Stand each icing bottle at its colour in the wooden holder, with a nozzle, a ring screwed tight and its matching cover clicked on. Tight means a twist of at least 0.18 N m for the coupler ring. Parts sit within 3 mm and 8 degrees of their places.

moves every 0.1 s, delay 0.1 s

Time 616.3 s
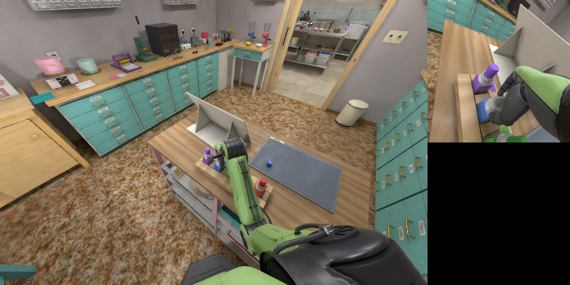C546 R507637355500600500480500598024t515520624i515574625m506544574r490540566e533632276 E483546

R500499500
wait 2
Rt500504500i500496500
hold
Ri500496500
Rt500498500i500496500
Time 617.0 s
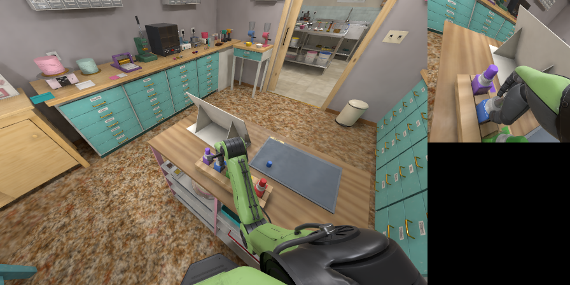C546 R507637355500600500480500598020t515522624i515571625m506544574r490540566e533632276 E483546

Ri500496500
Ri500496500
Ri500496500
Ri500496500
Rt500503500i500498499
Rt500507499i500495498m500500498r500500498
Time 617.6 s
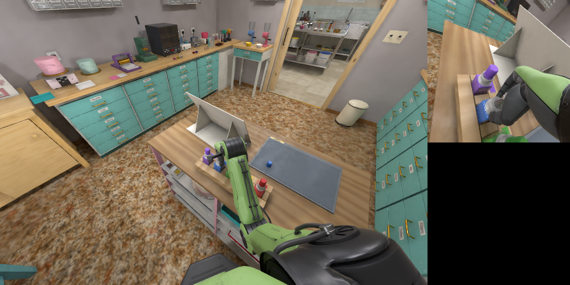C546 R507637355500600500480500598020t515520624i515566625m506544574r490540566e533632276 E483546

Rt500512498i501490497m500500497r500500497
Rt501512498
Rt501512498i502489497m500500497r500500497
Rt501512498m500500497r500500497
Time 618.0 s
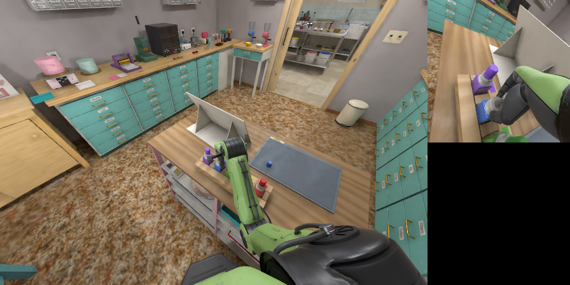C546 R507637355500600500480500598017t515523624i515565625m506544571r490540563e533632276 E483546

Rm500500497
Ri501489497m500500497r500500497
hold
Rm500500497r500501497
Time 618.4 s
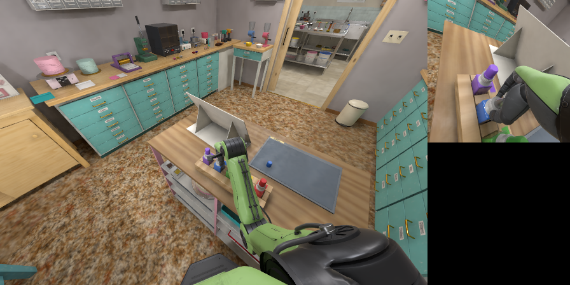C546 R507637355500600500480500598017t515523624i516565625m506544568r490540559e533632276 E483546

hold
Rm500500497
Rr500501499
hold
Rm500501499r500501499
hold
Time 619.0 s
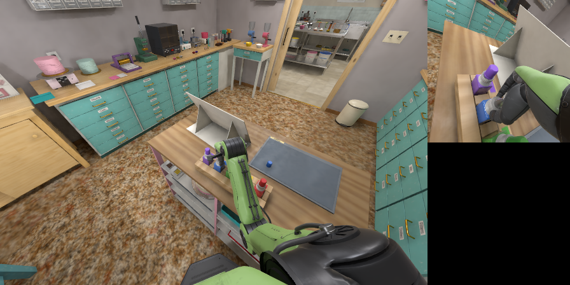C546 R507637355500600500480500598017t515523624i515565625m506545563r490542556e533632276 E483546

hold
Rt501506499i501495499m500499502r500499501
Rt500496500i500504500m500499503r500499502
Rt498495500i502505500m500499503r500499503
Rt493497500i507503500m500500503r500500503
Rt487502500i513498500
Rt484506500i514494500m500500502r500500502
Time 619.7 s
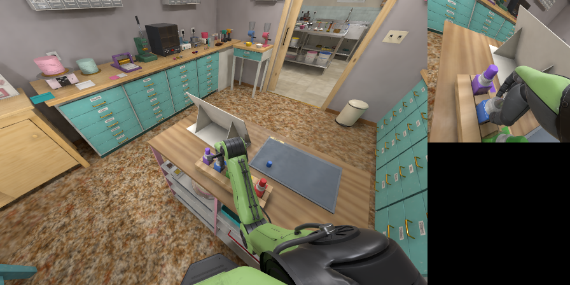C546 R507637355500600500480500598023t513519624i518569625m506544566r490541559e533632276 E483546

Rt489508500i510492500
Rt497509500i502491499m500500502
Rt506512499i496488497r500500501
Rt510513499i493487496
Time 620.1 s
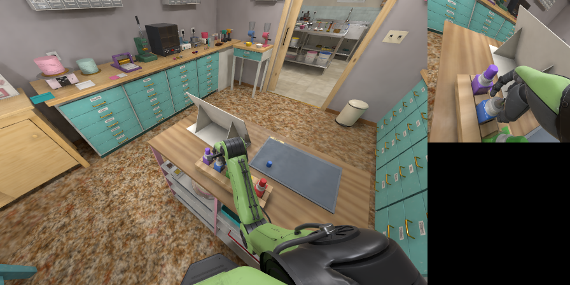C546 R507637355500600500480500598011t498526624i532561625m506544569r490541561e533632276 E483546

Rt511509500i494490497r500500501
Ri494491497
Rt511508499i493491497
Rt512508498i493491496m500500501
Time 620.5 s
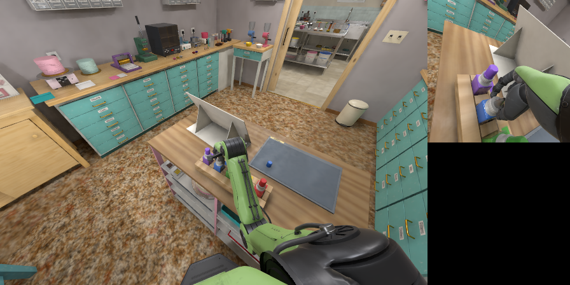C546 R507637355500600500480500598009t501528625i530559625m506544570r490541562e533632276 E483546

Rt513509498i492491496r500500501
Rt514509498i492491496
Rt515510498i493491496
Rt516510498i495490496
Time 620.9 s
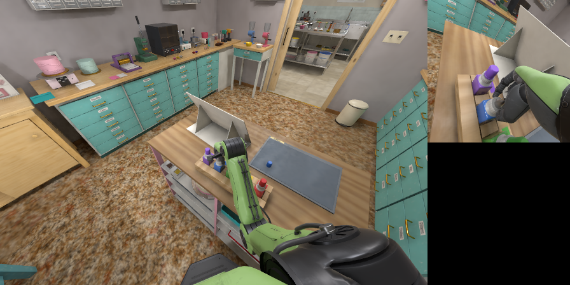C546 R506637354500600500480499598012t502526624i523562625m506544570r490541563e533632276 E483546

Rt516511498i496489497
Rt512497501i496502500
Rt508494500i498506500
Rt506494500
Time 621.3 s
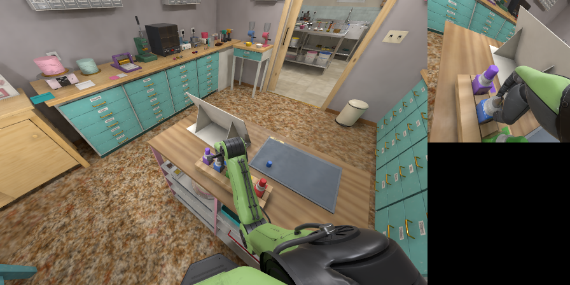C546 R506637355500600501480499598015t508524624i516564625m506544570r490541563e532632276 E483546

Rt498497500i504504500
Rt490501500i511499500
Rt485505500i515495500
Rt486507500i513493500
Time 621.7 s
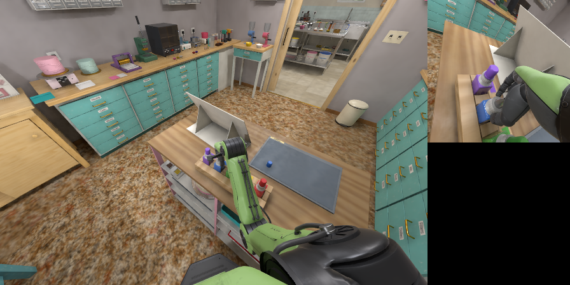C546 R507637355500600500480500598023t510519624i520569625m506544571r490541563e533632276 E483546

Rt494509500i506492499
Rt503511500i498490498
Rt509514499i493487497
Rt511509500i493490497
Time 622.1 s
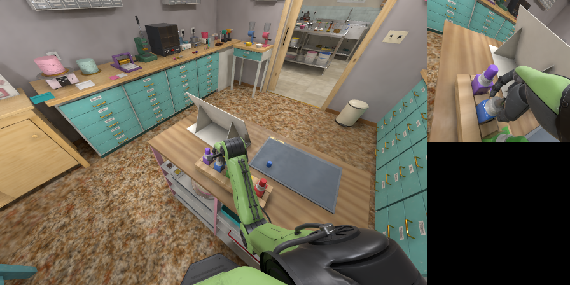C546 R507637355500600500480500598009t499528624i532560624m506544571r490541563e533632276 E483546

hold
Rt511508499i494491496
Rt511508498i493491496
R500500500t512509498
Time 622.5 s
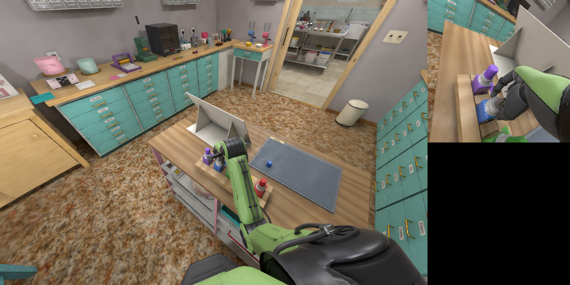C546 R507637355500600500480500598009t501528625i529560625m506544571r490541563e533632276 E483546

Rt514509498i493491496
Rt515510498i493491496
Rt515510498i493491497
Rt515511498i494490497
